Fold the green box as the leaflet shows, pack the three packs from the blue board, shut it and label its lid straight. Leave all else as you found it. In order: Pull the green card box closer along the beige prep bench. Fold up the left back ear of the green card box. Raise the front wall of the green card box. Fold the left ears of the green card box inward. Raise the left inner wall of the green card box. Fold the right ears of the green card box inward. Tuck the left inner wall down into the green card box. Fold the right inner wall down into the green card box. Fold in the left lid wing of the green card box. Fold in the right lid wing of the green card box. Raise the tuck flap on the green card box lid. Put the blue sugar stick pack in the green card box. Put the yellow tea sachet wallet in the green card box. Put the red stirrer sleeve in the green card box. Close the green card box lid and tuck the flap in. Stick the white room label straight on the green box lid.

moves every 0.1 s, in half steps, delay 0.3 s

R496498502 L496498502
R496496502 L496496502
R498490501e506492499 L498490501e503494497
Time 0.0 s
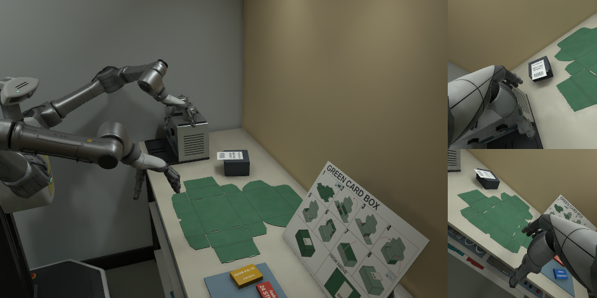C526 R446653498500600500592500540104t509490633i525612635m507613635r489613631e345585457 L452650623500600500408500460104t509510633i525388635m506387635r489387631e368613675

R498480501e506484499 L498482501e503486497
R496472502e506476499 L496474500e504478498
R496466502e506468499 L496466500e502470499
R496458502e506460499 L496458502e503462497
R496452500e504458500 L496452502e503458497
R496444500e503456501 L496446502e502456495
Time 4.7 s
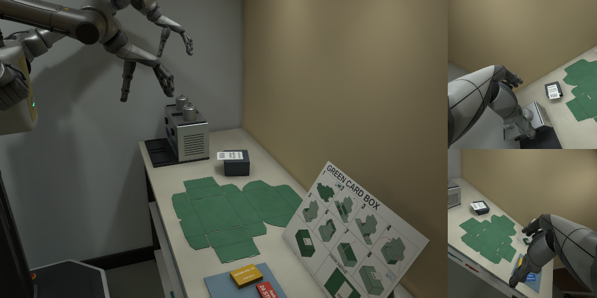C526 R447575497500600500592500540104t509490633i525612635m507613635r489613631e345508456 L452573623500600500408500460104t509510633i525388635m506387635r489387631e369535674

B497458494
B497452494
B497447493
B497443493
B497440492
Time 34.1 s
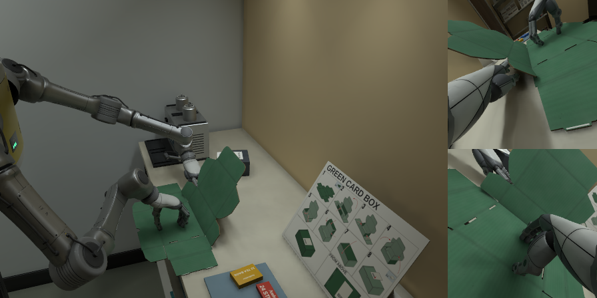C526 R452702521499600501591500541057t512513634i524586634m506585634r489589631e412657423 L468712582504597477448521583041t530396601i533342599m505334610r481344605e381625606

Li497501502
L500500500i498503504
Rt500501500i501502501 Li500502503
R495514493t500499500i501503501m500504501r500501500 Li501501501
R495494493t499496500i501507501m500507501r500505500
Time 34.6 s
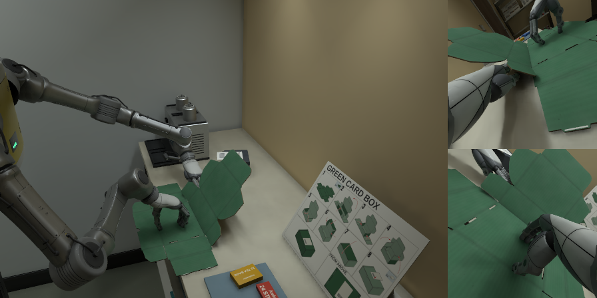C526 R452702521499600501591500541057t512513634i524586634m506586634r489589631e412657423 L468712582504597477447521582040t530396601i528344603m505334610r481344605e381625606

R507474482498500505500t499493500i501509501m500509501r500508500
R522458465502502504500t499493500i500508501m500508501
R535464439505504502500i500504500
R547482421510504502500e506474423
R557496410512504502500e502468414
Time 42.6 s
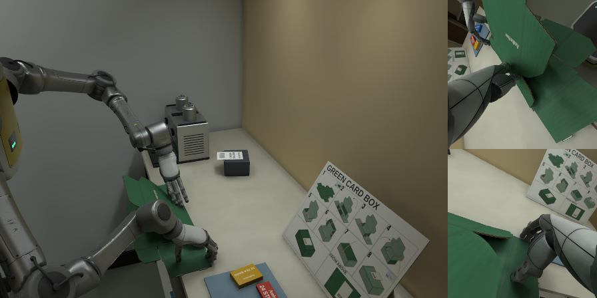C526 R477702480498599516599499516076t510498633i524593636m508587633r489597631e405651393 L449694569515592537470468590042t530395601i522341597m505334609r481344605e374605624

Rt501514501 Li517503504
Rt501512501i500503500 Li518503504
R497534499504506498500t501510501m498508503 Li519504504
Rt501510501i500502500 Li519505505
Rt501511501i500501500 Li520506505
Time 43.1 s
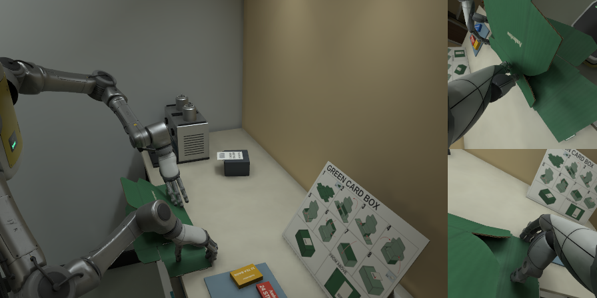C526 R477702480498599516599499516076t510498633i524592636m508587633r489597631e405651393 L449694569515592537470468590041t530395601i524341598m505335610r481344605e374605623

R497534497t501513501i500499500m498507503 Li518506506
Rt501515501i500497500 Li517507506
Rt501516501 Li517508507
Rt501515501i500499500 Li516508508
Rt501512501i500501500 Li515508508
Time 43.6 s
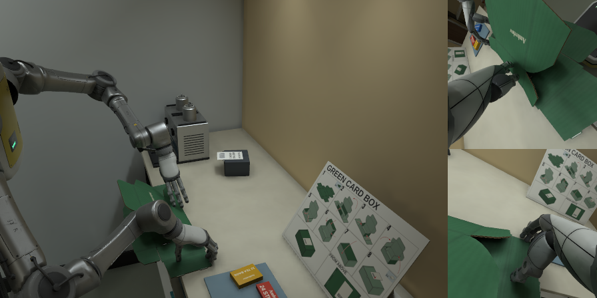C526 R477702480498599516599499516076t510498633i524593636m508587633r489597631e405651393 L449694569515592537470468590041t530395601i530341599m505335610r481344605e375605623

Rt501511501i500502500m498508503
Rt501510501i500503500 Li514509508
Rt501509501 Li514509508
Rt501510501 Li514510508
Rt501514501i500498500m499506503 Li513510508
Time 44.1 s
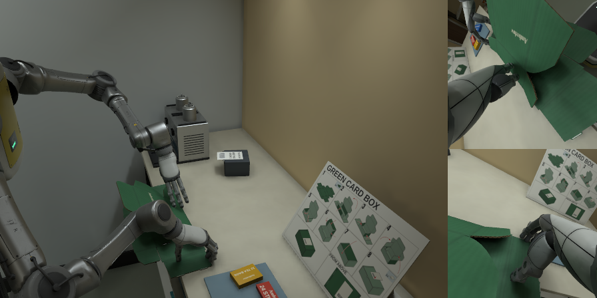C526 R477702480498599516599499516077t510498633i524593636m508588633r489597631e405651393 L449694569515592537470468590041t530395601i531342601m505335610r481344605e375605623

Rt501519501i500495500m499505503
Rt501519501 Li513509508
Rt501517501i500498500 Li512511510
Rt501514501i500502500m498506503 Li512511511
Rt501512501i500503500m498507503
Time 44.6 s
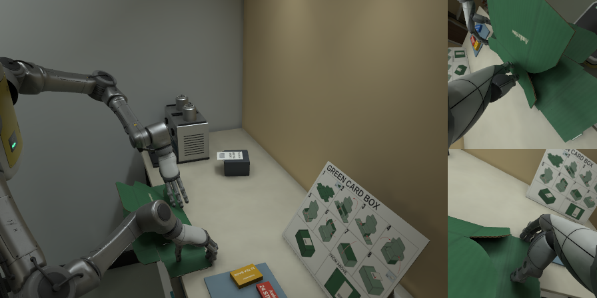C526 R477702480498599516599499515075t510498633i524590636m508588633r489597631e405651393 L449694568515592537470468590040t530395601i530343601m505335610r481344605e375605623

Rt501511501i500503500 Li512510510
Rt501510501i500503500 Li511512511
Rt501509501 L495506504510504502500
Rt501511501i501500500 L492490506510500502500
Rt501515501i500497500m498506503 L496480511504498505500i510511510
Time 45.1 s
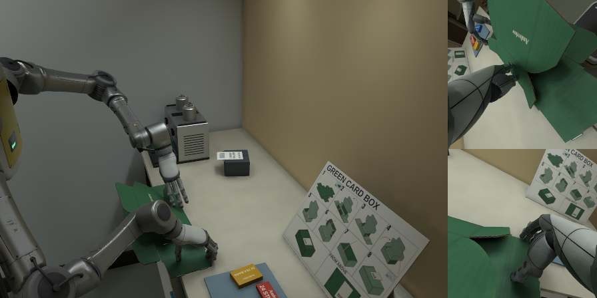C526 R477702480498599516599499515077t510498633i524593636m508588633r489597631e405651393 L449694568515592537470468590040t530395601i530343602m505335610r481344605e375605623

Rt501520501i500495500 L510484518491500510500
Rt501519501m498505502 L523494523480504513500i504506505
Rt501516501i500499500m498506502 L534502524471506514500i501504504
Rt501513501i500503500 L542510526469508513500i499499499
Rt501511501i500504500m498507503 L543518525468508512500i498496496
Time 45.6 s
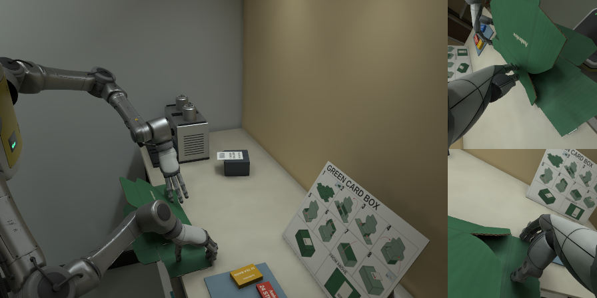C526 R477702480498599516599499516075t510499633i525590636m508588633r489597631e405651393 L450690571510595530470474592035t530395601i539354613m505335610r481344605e375601625

Rt501510501 L540528522465510509500i497494494
Rt501509501i500502500 L537536521463510505500i496498499
Rt501512501i500499500m499507503 L533542521466502502500i497496496
Rt501516501i500497500m499506503 L527548521471488499500i495495495
Rt501518501i500496500m499505503 L515550520478476499500i496495495
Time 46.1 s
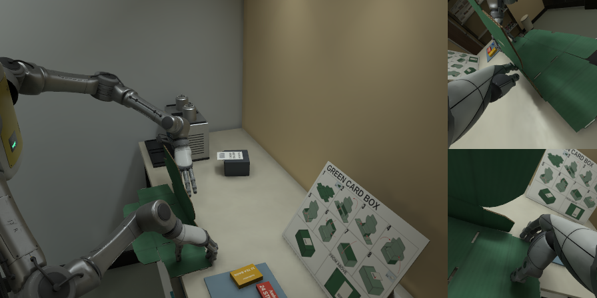C526 R477702480498599516599499516077t510498633i525594636m508588633r489597631e405651393 L460696577502600498479502598036t530395601i535351610m505335610r481344605e380609618

Rt501517501i500498500m499506503 L502548514484470498500i497497497
Rt501514501i500501500 L495540509489470500500e476526506
Rt501512501i500503500m498507503 L493528505493476503500
Rt501510501i500503500 L494516502497484503500
Rt501509501i500503500
